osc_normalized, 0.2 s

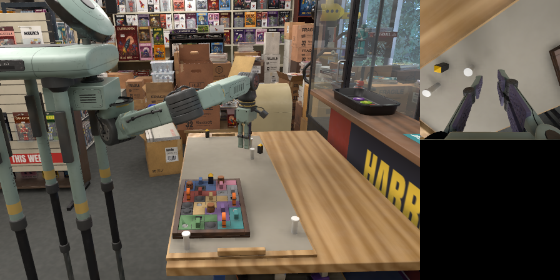R 711 76 101, -1 -1 -100, -52 -86 1, 30. Base. Camera 565 -1132 550, 0 94 -34, 100 -1 -2

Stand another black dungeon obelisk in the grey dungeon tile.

[0.212, 0.296, -0.039, 0.008, 0.002, -0.183, 0.50, 0.000, 0.000, 0.000]
